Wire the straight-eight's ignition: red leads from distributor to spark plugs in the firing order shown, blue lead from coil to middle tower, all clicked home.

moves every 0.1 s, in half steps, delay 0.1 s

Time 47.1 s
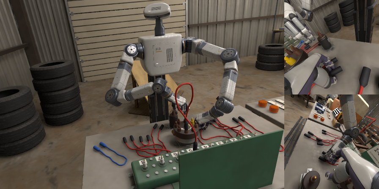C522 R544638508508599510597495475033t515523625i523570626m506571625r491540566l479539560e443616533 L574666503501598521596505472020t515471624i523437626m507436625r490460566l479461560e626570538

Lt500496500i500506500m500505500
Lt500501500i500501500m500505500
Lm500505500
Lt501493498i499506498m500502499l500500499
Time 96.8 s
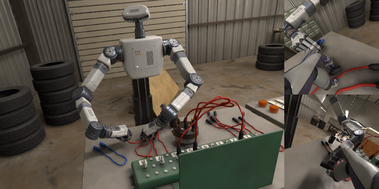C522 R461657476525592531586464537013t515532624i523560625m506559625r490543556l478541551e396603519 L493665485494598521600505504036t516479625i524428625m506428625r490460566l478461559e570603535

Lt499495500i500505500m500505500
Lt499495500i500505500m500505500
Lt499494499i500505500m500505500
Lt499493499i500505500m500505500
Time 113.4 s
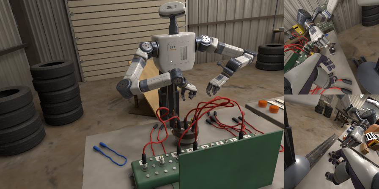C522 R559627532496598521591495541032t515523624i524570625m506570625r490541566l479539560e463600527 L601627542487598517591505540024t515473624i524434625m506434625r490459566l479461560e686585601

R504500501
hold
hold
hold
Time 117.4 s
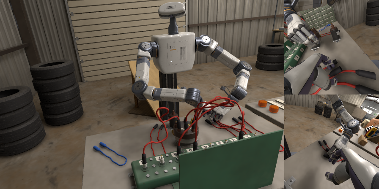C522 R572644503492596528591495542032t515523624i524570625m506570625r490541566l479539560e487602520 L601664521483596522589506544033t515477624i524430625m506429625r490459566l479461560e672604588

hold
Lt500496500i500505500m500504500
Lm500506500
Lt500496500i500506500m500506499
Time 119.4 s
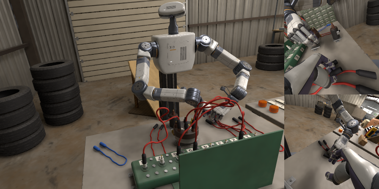C522 R572644502492596528591495542032t515523624i524570625m506570625r490541566l479539560e487602520 L601664521483596522589505545013t515470624i524442626m506441625r490460560l479460554e672604588

Ll500499498
hold
Li498510496r499499499
hold
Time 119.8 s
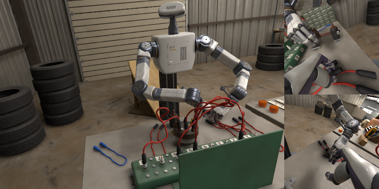C522 R572644502492596528591495542032t515523624i524570625m506570625r490541566l479539560e487602520 L601664521483596522589505545013t515470624i524442626m506441625r491459557l479459552e672604588

hold
L500486500
L504472501
L523456507496506507500
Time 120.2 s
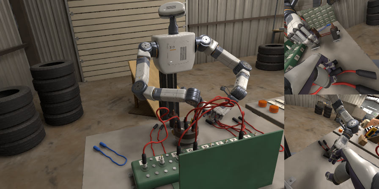C522 R572644502492596528591495542032t515523624i524570625m506570625r490541566l479539560e487602520 L601663521483596522589505545013t515470624i524442626m506441625r490458557l478459551e672603588

R502500501 L545454513494512516500
R516504506498498499500 L565466520492518525500
R536508513498496499500 L575484524490520529500
R568514525494494498500 L578498523490522529500
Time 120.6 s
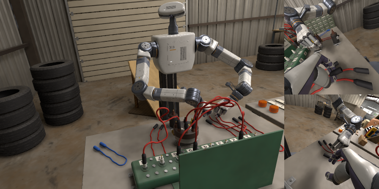C522 R573644503493596528591495542032t515523624i524570625m506570625r490541566l479539560e488602520 L608656523476595521591514539013t515470624i524442626m506441625r490458557l478459551e676600593

R594520535493494496500 L575500521489520528500
R603528540491492495500e580506506 L558502516491516522500
R591536535493494496500e574506509 L540500512495512514500
R558540522494496498500e549508511
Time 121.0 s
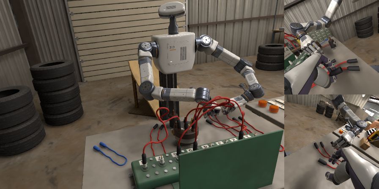C522 R589648508494597524589495546032t515523624i524570625m506570625r490541566l479539560e500604520 L621655527462591518591533526013t515470624i524442626m506441625r490458557l478459551e677601598

R526540510497498497500e526512513 L504500501
R503528503 L497500500500500500500
hold
R500502500
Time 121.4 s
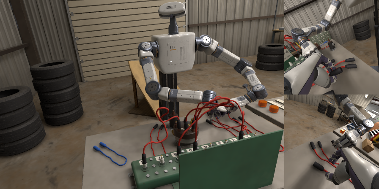C522 R596655511494598521587495548032t515523624i524570625m506570625r490541566l479539560e507605522 L624655528460590519591536523013t515470624i524442626m506441625r490458557l478459551e677601597

hold
hold
R496506507500502500500
R490514518500506500500
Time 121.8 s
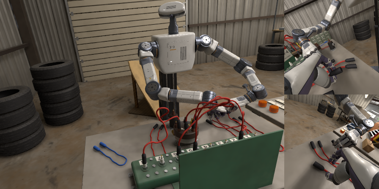C522 R596655511494598521587495548032t515523624i524570625m506570625r490541566l479539560e507606522 L624655528460590519591536523013t515470624i524442626m506441625r490458557l478459551e677601598

R485528529502510501500 L500500500
R485536532502512501500
R489538525
R494534513500504500500
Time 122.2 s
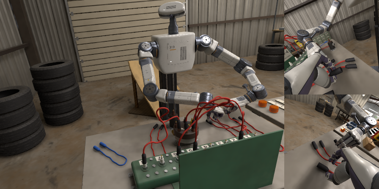C522 R594659515495597522590495543032t515523624i524570625m506570625r490541566l479539560e503609524 L624655528460590519591536523013t515470624i524442626m506441625r490458557l478459551e677601598

R499528504
R500524500
R500514500
R500506500
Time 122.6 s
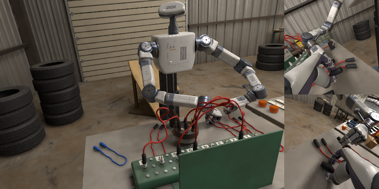C522 R594665517495597522591495542032t515523624i524570625m506570625r490541566l479539560e502612527 L624655528460590519591536523013t515470624i524442626m506441625r490458557l478459551e677601598

hold
hold
Rt500504500i500495500m500496500
hold
Ri500495500m500495500 Li498511496m500505498r500499499l500499499
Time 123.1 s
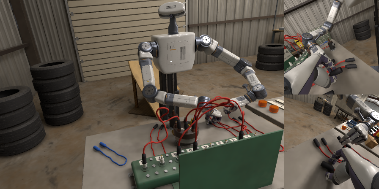C522 R594666517495598522591495542032t515523624i524570625m506570625r490541566l479539560e502612527 L624655528460590519591536523013t515470624i524442626m506441625r490458557l478459551e677601598

Rt500504500i500495500m500496500
Ri500495500m500496500
Rt500504500i500495500m500496500
Rt500504500i500495500m500496500
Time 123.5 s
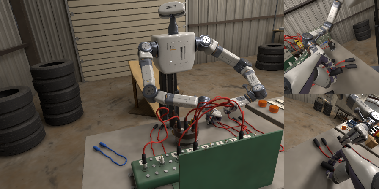C522 R594666517496598522591495542022t515527624i524563625m506564625r490541566l479539560e502612527 L624655528460590519591536523013t514470624i524442625m506441625r490457556l478458550e677601598

Rt500504500i500495500m500496500
Rt500499500i500499500m500496500
Rm500496500
Rt500504499i499496499m500499500
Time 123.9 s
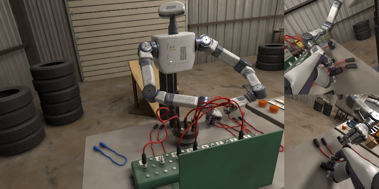C522 R594666517496598522591495542016t515529624i524559626m506560625r490541566l479539560e502612527 L624655528460590519591536523013t514470624i524442625m506441625r490457556l478458550e677601598

Rt501512497i499493498m500498498r500500498l500500498
Rt501518495i498491497m499495497r500500497
Rt502519495i498491497m499494497l501500497
Rr500500497
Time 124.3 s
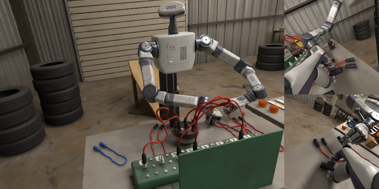C522 R594666517496598522591495542014t515530624i524558626m506559624r490541564l479539558e502612527 L624655528460590519591536523013t514470624i524442625m506441625r490457556l478458550e677601598

Rt502517495i499490496r500500497l501501497 Lt504482495i497511496
hold
Rr500500497l500500498
Rl500500498
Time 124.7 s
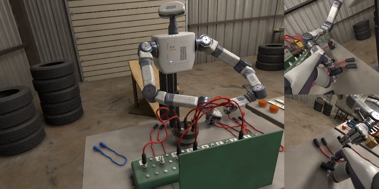C522 R594666517496598522591495542013t515531624i524558626m506559624r490541561l479540555e502612527 L624655528460590519591536523013t515470624i524442626m506441625r490457556l478458550e677601598

hold
Rr500501497l500501498
hold
hold
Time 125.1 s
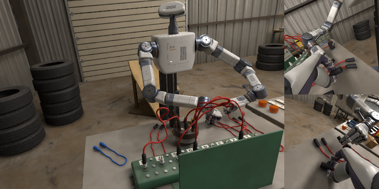C522 R594666517496598522591495542013t515531624i525558625m506559624r490541558l478541553e502612527 L624655528460590519591536523013t515470624i523442626m506441625r490457556l478458550e677601598

R495496503497500500500t503523492i497487495m500491496r500501499l500501499 L496490507494500498500t504477491i497515494m500508497
R486486509494502498500t503524491i496486495m500490496l500501499 L491476516488498495500t504475490m500509496
R474470517488504495500t503521493i497488496m500491497r500501499 L486456531478494491500t504474490i497517493m500510496
R465456525483504493500t502517494i498489496m500493497r500501499 L480442538468492488500
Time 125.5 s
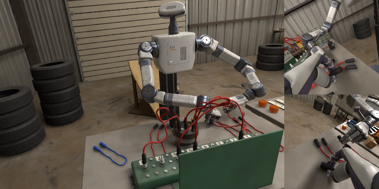C522 R592664518496598519591495541013t515531624i524558626m506559625r490542556l478542551e500612527 L623653529461591515591535522013t515469624i523442626m506441625r490457556l478458550e678600600

R458450530477504493500t502517495i498489496 L477442535461490487500e539438574
R453448526475506492500t502518494 L477452523461490487500e531442562
R450452512474506490500t503521493i497488495m499491496 L481466507461490487500e520456550
R446456498471506490500t503523492i497486495m499490496 L483476495461490487500
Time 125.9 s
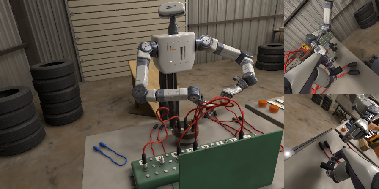C522 R585655522502600504592497539013t515531624i524558626m507559625r490543556l478542551e486611527 L619643534469595489593532519013t515469624i522442626m507441625r490457556l478458550e685589613

R444462488471506490500t503524491i497486494m499490495 L482482490459490486500
R442466484471508490500 L484484488459490486500
R443468479470508489500 L482486487459490486500
R442468478468508491500t503517494i499489496m500494497 L486486485459490486500
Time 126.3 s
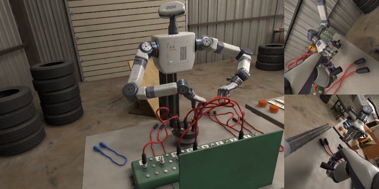C522 R573647519508598482594499534013t515531624i523558625m506559625r490543556l478542551e467608531 L616638531481589460594528517013t515469624i522442626m507441625r490457556l478458550e687584621

R443470477468506491500t503519494i498488496m500493497 L483488485461490487500
R443470477471506490500t503517495i498489496m500493497 L485488484461490484500
R445470478471506490500 L483488485461490484500
R443470479471508490500 L482486484459490486500
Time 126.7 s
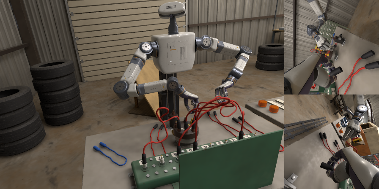C522 R562641514513592462595499530013t515530624i524558626m506559625r490543556l478542551e454604536 L613636527492577437596523517013t515469624i522442626m507441625r490457556l478458550e688583623

R443470479468508491500 L479486481459492486500
R442470478468506491500 L479486479459492486500
R445470478468506491500 L481484473459490486500
R443472477470506489500 L480482469459488486500
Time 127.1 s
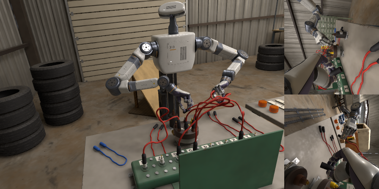C522 R551634509516581443597500526013t515530624i524558626m506559625r490543556l478542551e441598544 L609632522501558419597520516013t515469624i522442626m507441625r490457556l478458550e681596629

R445472478470508489500 L475478456459488486500
R443470477470508489500 L467474447461490484500
R447470475468508491500 L457466428467492487500
R450470472471506490500 L450458411477494490500
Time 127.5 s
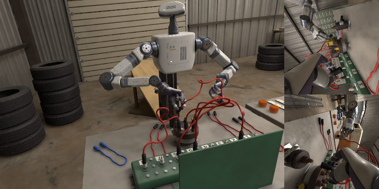C522 R542629505517569429598498522013t515530624i524558626m506559625r490543556l478542551e432593551 L605627514511538408597516518013t515469624i522442626m507441625r490457556l478458550e670611631

R457470467470506489500 L444452397486496495500
R464468465470508489500 L442452396491498498500e432558384
R472466462468508491500 L442454396491498498500
R479462460468508491500 L444460397488498495500
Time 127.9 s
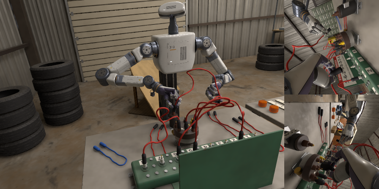C522 R534622499517552416598496518013t515530624i524558626m506559625r490543556l478542551e425587560 L594618495514528405597515519013t515469624i522442626m507441625r490457556l478458550e656625614

R486460456468506491500 L441472395483496493500
R494460452470506489500 L441488395475494492500t504474490i498516494m499511495
R500460449471506490500 L446508404470492489500
R503462454475508492500 L457524422468492488500
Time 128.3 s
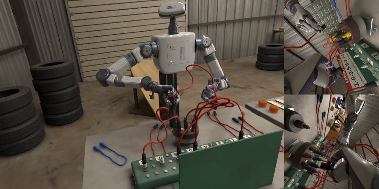C522 R531614490516533407599494515013t515530624i524558626m506559625r490543556l478542551e425590564 L583613475518515403597513520013t515469624i523442626m506441625r490457556l478458550e640631595

R504470466481506494500 L471528448472494489500
R506480478487504494500 L483526471480496493500
R504490490t504519494 L494516489487498497500
Rt504518495
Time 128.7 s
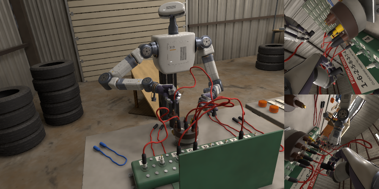C522 R532608484514521403599491512013t515530624i524558626m506559625r490543556l478542551e428597565 L577617466523498403597511522013t515469624i523442626m506441625r490457556l478458550e627634590

hold
hold
R501508496 L505504486
R504518490 L509508468
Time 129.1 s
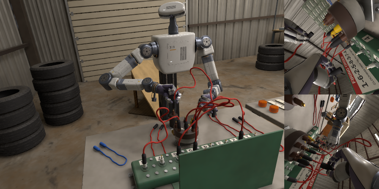C522 R532608483514521403599491512013t515530624i524558626m506559625r490543556l478542551e429598565 L577617466523496403597511522013t515469624i523442626m506441625r490457556l478458550e625634590

R504534480501500498500 L516516442
R506546476503500497500 L521522425503500500500
R504552477504500498500 L524526412
R503548484 L524526412
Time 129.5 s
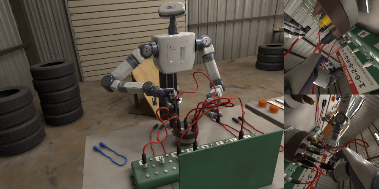C522 R532615480514521403599490512013t515530624i524558626m506559625r490543556l478542551e431602566 L580620454523497403597511522013t515469624i523442626m506441625r490457556l478458550e626631582

R501542493 L522532424
R500538497 L519536439
R499534502 L510542464
R500528500 L503544484
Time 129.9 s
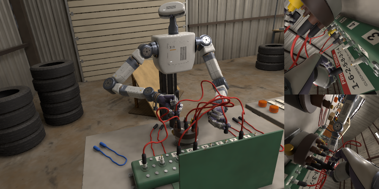C522 R533623478514522404599490512013t515530624i524558626m506559625r490543556l478542551e434607568 L584627440523497403597511522013t515469624i523442626m506441625r490457556l478458550e626624570

R500524503 L500542497
R502516501 L500532500
R500512500 L499524502
R498512499 L500520500
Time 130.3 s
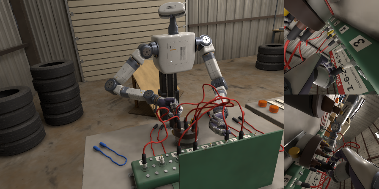C522 R533627478514522404599490512013t515530624i524558626m506559625r490543556l478542551e436610570 L584634439523497403597511522013t515469624i523442626m506441625r490457556l478458550e624623568

R500512500 L500516500
R500508500 L500512500
R500504500
Rt504519494
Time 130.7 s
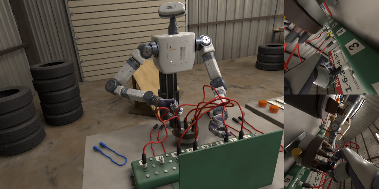C522 R533629478514522403599490512013t514530624i524558626m506559625r490543556l478542551e437611571 L584636439523497403597511522013t514469624i523442626m506441625r490457556l478458550e623624568

Rt505521492i498487495m499491496
Rt505524491i498486494m499490495
Rt505525491
Rt505524491i497486494 L503506500
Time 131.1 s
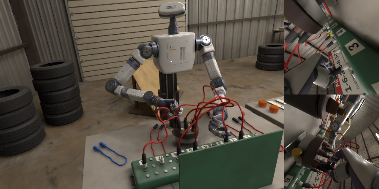C522 R533629478514522403599490512013t514531624i525558625m506559625r490543556l478542551e437611571 L584637439523497403597511522013t514469624i523442626m506441625r490457556l478458550e623624568

L503510500
L503516500
L501520498
L503520500
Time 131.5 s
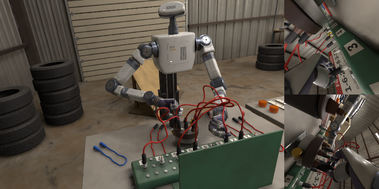C522 R533629479514522403599490512012t514531624i525558625m505559625r490543556l478542551e437611571 L584637440523496403597511522012t514469624i523442626m506441625r490457556l478458550e622624568

hold
hold
Lt503487496i499509497m500506498
L504512498t501500500i500501500m500501500
L504510498t500502500i500498500m500498500
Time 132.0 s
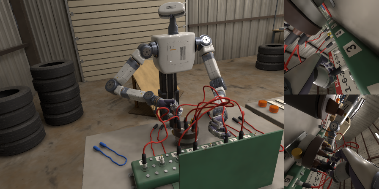C522 R533629479514522403599490512012t514531624i525558625m505559625r490543556l478542551e437611571 L583638440522496403597511522013t513469624i523442626m506441626r490457556l478458550e622624568

L504508498t500504500i500496500m500496500
Lt501506500i500490499m500492499r500501502l500501501
L500496500t501505500i500490499r500503503l501502505
Lt501501500i501495499m500496499r500502506l500502504
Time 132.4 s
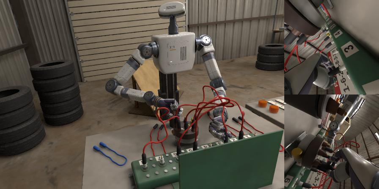C522 R533629478514522404599490512012t514531624i525558625m505559625r490543556l478542551e437611571 L584639439523497403597511522025t514475624i523435626m506434625r490458557l478459551e622624568

Rt507524491i496485494m500489495 Lt501498500r500501504l501502506
Li501502500m500501500r500500503
Lr500500502l501500504
Lr500500502l500500502
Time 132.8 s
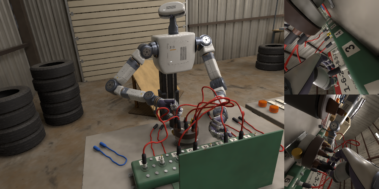C522 R533629478514522404599490512013t514531624i523558625m506559625r490543556l478542551e437611571 L584639440523497403597511522027t514474624i524432625m506432625r490460562l479461557e622624568

Lr500500502
Lr500500502l500500501
L500498500503500497500r500500502
L499496504505500494500r500500502
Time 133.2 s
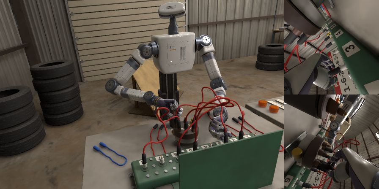C522 R533629478514522404599490512013t514531624i523558626m506559625r490543556l478542551e437611571 L584639440523497403597511522026t515474624i524433625m506433625r490460564l478461559e622624568

L499492507509500492500
L496494510512500489500
L498494509511500491500
hold
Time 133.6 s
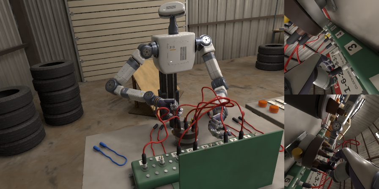C522 R533629478514522404599490512013t514531624i523558626m506559625r490543556l478542551e437611571 L584637441523502403597504523026t515474624i524433625m506433625r490460566l478461560e625624569

hold
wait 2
Lt500496500i500505500m500504500
hold
Lt500496500i500505500m500505500
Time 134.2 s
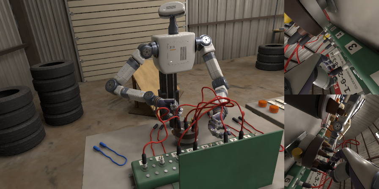C522 R533629478514522404599490512013t514531624i523558626m506559625r490543556l478542551e437611571 L584637442523503403597502523024t515473624i524434625m506434625r490460566l478461560e627624569

Lt500496500i500505500m500505500
Lt500496500i500505500m500505500
Lt500501500i499500500m500505500
Lt501496499i499503499m500501499
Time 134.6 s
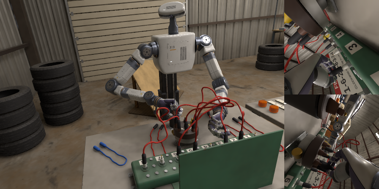C522 R533629478514522404599490512013t514531624i523558626m506559625r490543556l478542551e437611571 L584637442523503403597502523015t515470625i524439626m506439625r490460566l478461560e627624569

Lt501487496i498507497m500504497r500500498l501500498
Lt502478493i498511497m500507496r500500497
Lt501483495i499509497m500506497l501500497
Lt501485495r500500497
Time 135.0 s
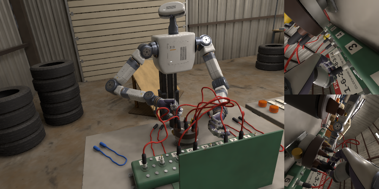C522 R533629478514522404599490512013t514531624i523558626m506559625r490543556l478542551e437611571 L584637442523503403597502523013t515468624i523439625m506440625r490460564l479461558e626624569

Lr500500497l501500497
Lr500500497
hold
Lt501484495m499507497r500499497l500500498
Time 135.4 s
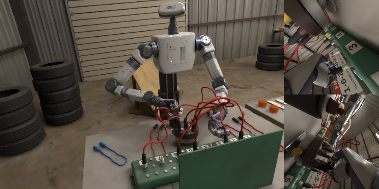C522 R533629478514522404599490512013t514531624i523558626m506559625r490543556l478542551e437611571 L584637442523503403597502523013t515468624i524439625m507440625r490460561l480461555e626624569

hold
Li498510497r500499497l500500498
Lt502483495l500499498
Lt502483494r499499498
Lt502482494m500508497
